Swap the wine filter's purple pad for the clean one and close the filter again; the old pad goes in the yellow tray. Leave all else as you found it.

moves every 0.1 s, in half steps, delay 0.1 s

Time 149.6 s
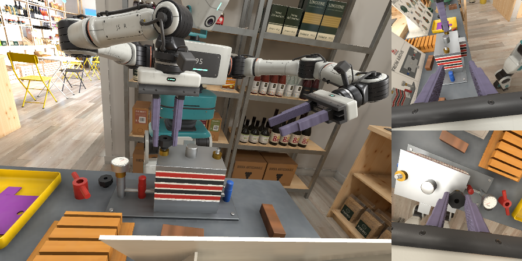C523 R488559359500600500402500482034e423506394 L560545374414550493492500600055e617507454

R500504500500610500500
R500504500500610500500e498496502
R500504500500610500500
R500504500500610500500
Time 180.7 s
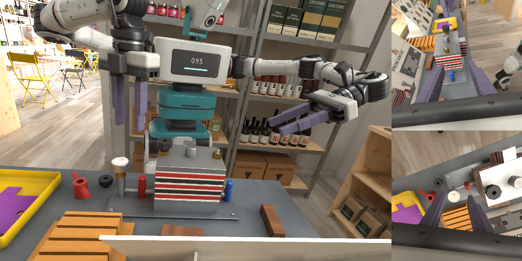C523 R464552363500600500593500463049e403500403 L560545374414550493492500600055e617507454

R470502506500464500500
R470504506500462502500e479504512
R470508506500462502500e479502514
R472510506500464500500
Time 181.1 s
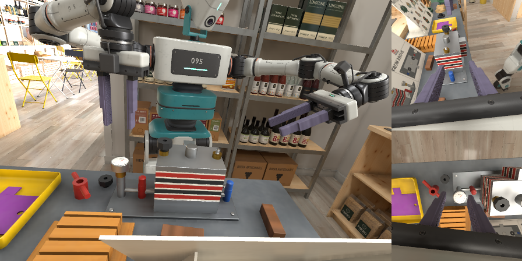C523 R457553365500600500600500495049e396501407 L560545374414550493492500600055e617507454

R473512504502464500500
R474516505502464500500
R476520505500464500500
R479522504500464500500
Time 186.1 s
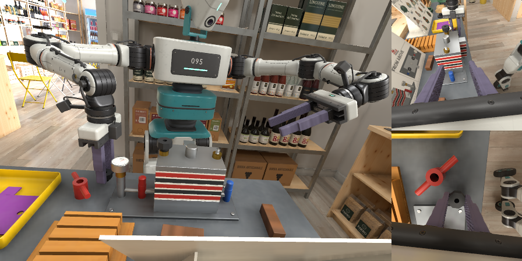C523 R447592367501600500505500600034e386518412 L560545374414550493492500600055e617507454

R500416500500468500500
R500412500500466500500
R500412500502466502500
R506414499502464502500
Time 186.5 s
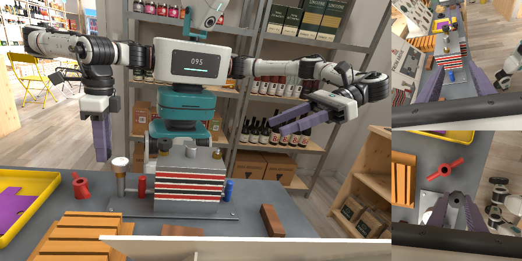C523 R447573367501600500481500598034e387511412 L560545374414550493492500600055e617507454

R516416499500464500500
R535424497500466500500
R554438495500466500500
R573460493500464500500e556472465
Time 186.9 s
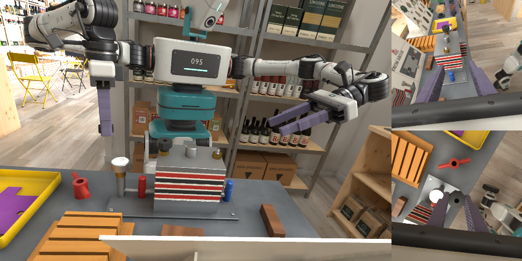C523 R451557367501600500458500591034e391506409 L560545374414550493492500600055e617507454

R584478491500464500500e565478462
R588492492500466500500e569484465
R588498492498466500500e570486470
R588498492498466500500
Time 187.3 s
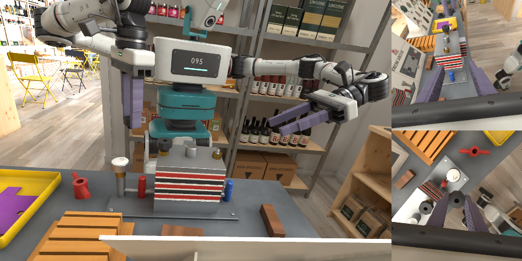C523 R468551365500600501435499576034e405501401 L560545374414550493492500600055e617507454

R589498492498466498500
R589500492498466498500
R589500492498464500500
R588498492498464500500
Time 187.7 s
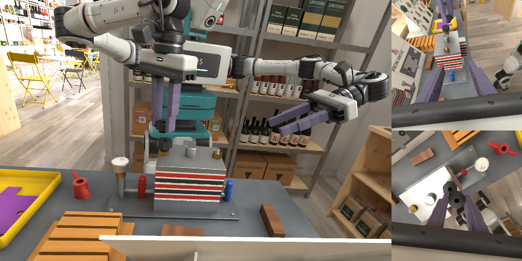C523 R488551363500600501417500556034e423500395 L560545374414550493492500600055e617507454

R588498492498466500500
R586500491500468498500e584492501
R581502492500468498500
R569510494498472500500
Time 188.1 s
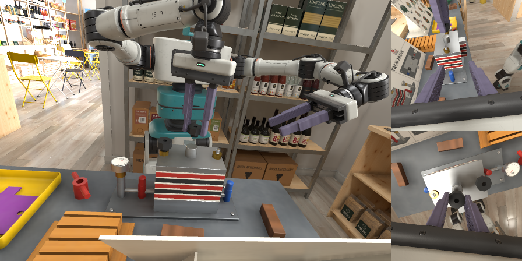C523 R508550361500600501405499531034e443499394 L560545374414550493492500600055e617507454

R554520497498476500500
R537524500498482498500
R522520501498488498500
R510512500
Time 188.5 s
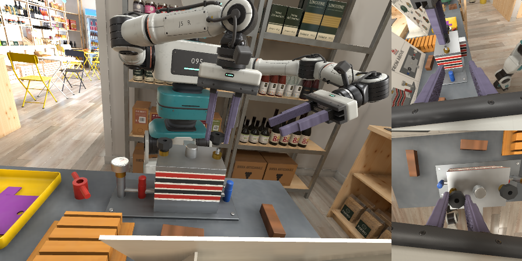C523 R521555361500600500401500512034e456501395 L560545374414550493492500600055e617507454

R504504501500498500500
hold
hold
R498502502
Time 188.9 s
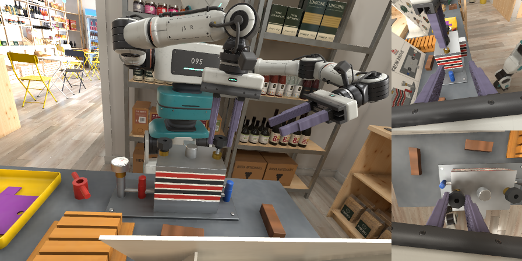C523 R522556361500600500400500510034e456502395 L560545374414550493492500600055e617507454

R498506502
R498512502
R500514500
R500514500
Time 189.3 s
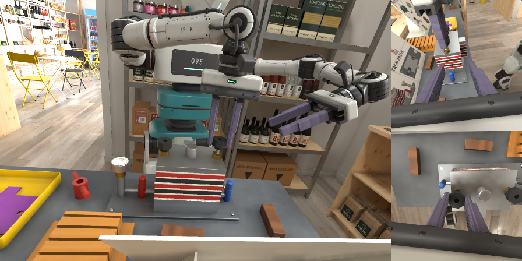C523 R522557361500600500400500510034e455503395 L560545374414550493492500600055e617507454

R500512500
R498506500
R498504502
hold
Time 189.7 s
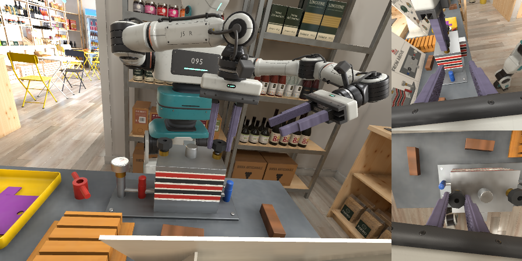C523 R522559361500600500400500510034e455504394 L560545374414550493492500600055e617507454

hold
R498504502500544500500
R498504502500586500500e498492500
R498504502500600500500
R498504502500602500500
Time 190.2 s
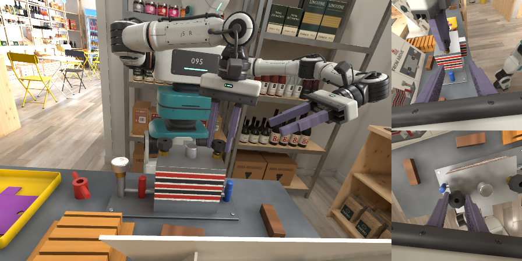C523 R522559361500600500409500541034e455503394 L560545374414550493492500600055e617507454

R498504502502602500500
R498504502502602500500e498494502
R498504502502604500500
R498504502502604500500
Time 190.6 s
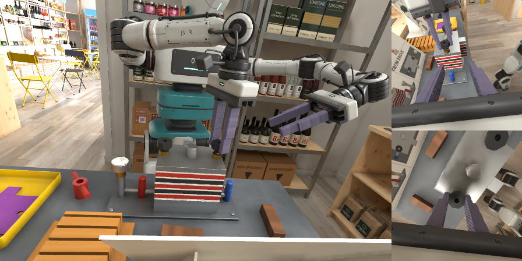C523 R522559361500600500463500593034e455502395 L560545374414550493492500600055e617507454

R498504502502602500500e498494502
R497504504502602500500
R497504504502602500500
R497502504502602500500
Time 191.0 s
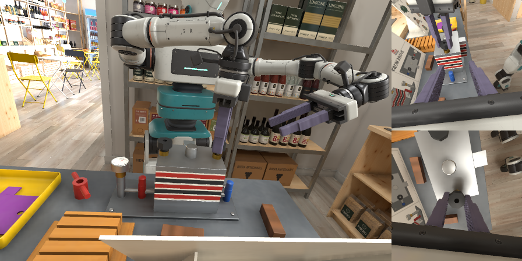C523 R522559361500600500549500587034e455501395 L560545374414550493492500600055e617506454

R497502504502602500500e500494502
R497502504502602500500
R497502504502602498500
R497502504502602498500e496492501
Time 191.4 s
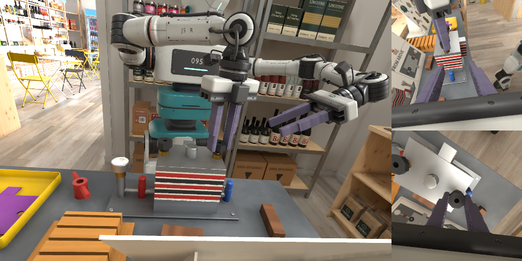C523 R522559361500600500593500537034e455500395 L560545374414550493492500600055e617507454

R497502504500604498500
R499502504500604498500
R499502504502602498500e498492502
R499502504502602498500
